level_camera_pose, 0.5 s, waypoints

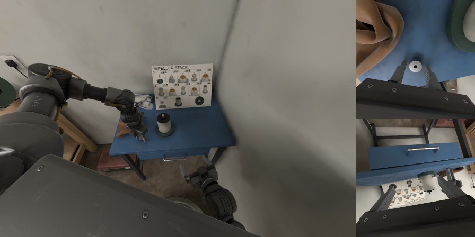R 73 587 210, -34 47 82, -92 0 -38, 110. L -225 636 379, 0 100 0, 91 0 -42, 46. Base. Head 18 50. Camera 1456, 0 77 64, 100 0 0
R518647303466547582408500462110 L444659345500600500591500458046 B500500500 E500500

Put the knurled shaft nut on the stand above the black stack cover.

L444660345
